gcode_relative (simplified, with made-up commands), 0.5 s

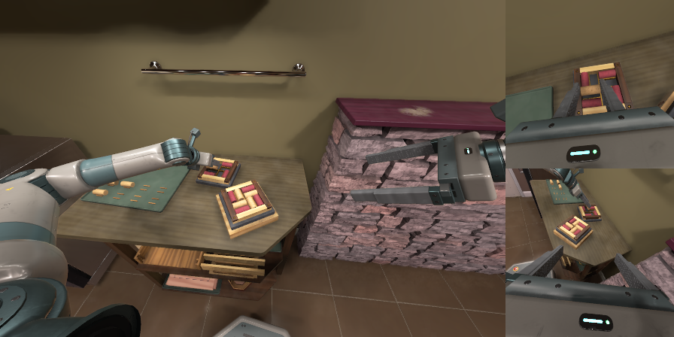R 475 -167 1097, 35 68 -65, 92 -39 8, 128. L 669 348 883, 70 0 -71, 0 -100 0, 50. Base. Camera 136 20 1367, 73 18 -66, 24 -97 0

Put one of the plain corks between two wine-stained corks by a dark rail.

T2 G91 G1 X-0.4 Y2.4 Z-13.6 A0.0 B0.0 C0.0 S39.8
